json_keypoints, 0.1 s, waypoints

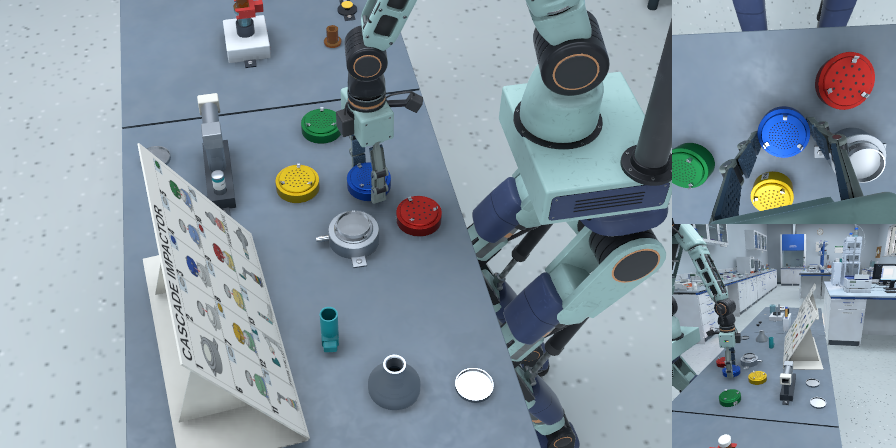R 353 -40 831, -1 0 -100, -23 97 0, 78. Base. Camera 552 1170 2068, -7 -66 -74, -99 15 -3
{"arm": {"points": [354.0, -39.7, 950.7, 364.5, -87.6, 830.7, 342.0, 7.8, 830.7]}, "base": [0.0, 0.0, 0.000]}

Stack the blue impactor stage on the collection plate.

{"arm": {"points": [364.6, -15.0, 985.6, 385.4, -54.2, 865.6, 342.7, 23.5, 865.6]}, "base": [0.1, -0.1, 0.000]}
